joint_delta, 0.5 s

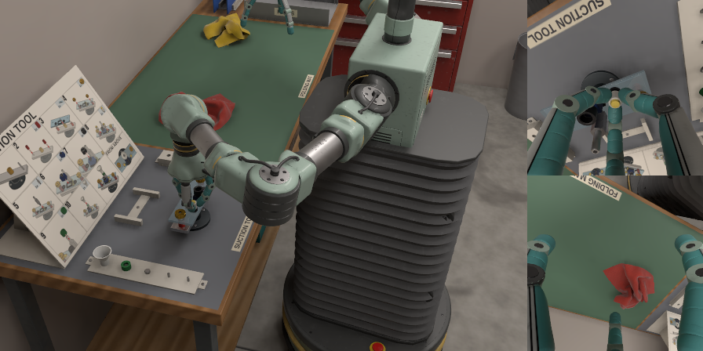R joints 112 41 -77 109 -118 141 110, 410 -191 1059, 0 0 -100, 0 100 0, 142, tips 0 -82 147, 71 41 147, -71 41 147. L joints 114 81 -106 118 -123 117 100, 364 435 889, 0 1 -100, -21 98 1, 10, tips 0 13 146, 11 -7 146, -11 -7 146. Torso joints 249. Base. Camera -156 1327 1784, 28 -73 -63, -93 -36 0

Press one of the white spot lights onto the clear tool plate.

R499499499499499499500500 L509499466501508467517490t500488494i484509490m515508491 B500500500
